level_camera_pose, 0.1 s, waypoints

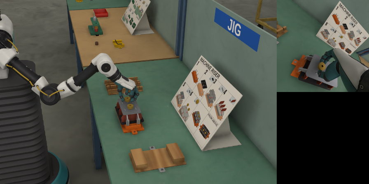R -46 858 1426, -1 100 -1, 99 1 14, 28, tips 14 25 124, 23 68 125, 5 68 124, -10 43 56, -22 42 51. Base. Camera 960, 0 50 87, 100 -1 0
R488714607499600499599501514028t500500500i500500500m500500500r500500500l500500500 B500500500

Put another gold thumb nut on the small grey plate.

R488714607499600500581501558028t500501500m500499500l501499502
